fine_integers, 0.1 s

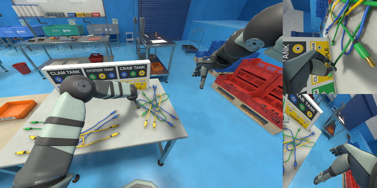R 529 -205 1128, 0 0 -100, 100 0 0, 81, tips 13 -10 103, 18 89 104, 3 90 105, -11 90 102. L 663 140 860, 30 48 -82, -89 46 -5, 0, tips 13 -33 105, 14 -48 106, 5 -37 54, -9 -36 48. Base. Head 7 41. Camera 138 8 1367, 74 9 -66, 12 -99 0
52933,-20529,112792,-22201,-22201,10,8060,1252,-1034,10329,1775,8898,10428,330,8962,10528,-1055,8989,10218,66255,13979,86046,-13599,21922,3605,0,1310,-3336,10487,1400,-4824,10606,543,-3729,5353,-871,-3550,4781,0,0,0,1156,7230

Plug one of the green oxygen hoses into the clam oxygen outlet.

52935,-20509,112795,-22207,-22207,7,8060,1251,-1032,10330,1776,8897,10428,329,8961,10529,-1056,8988,10219,65723,17815,87562,-13981,21488,3753,0,1519,-5718,9426,1804,-2377,9444,543,-3771,5310,-869,-3592,4742,-6,-6,1,1156,7230
